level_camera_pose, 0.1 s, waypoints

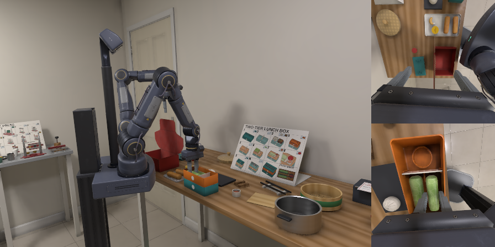R 16 469 1299, 0 100 1, -82 0 -57, 29. L -88 179 1687, 0 100 0, -83 0 -56, 110. Base. Camera 559, -1 16 99, 100 5 0
R504617575500600501418500443029 L478545672500600500417500444110 B500500500

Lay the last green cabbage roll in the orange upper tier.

R504617575500600500418500443034
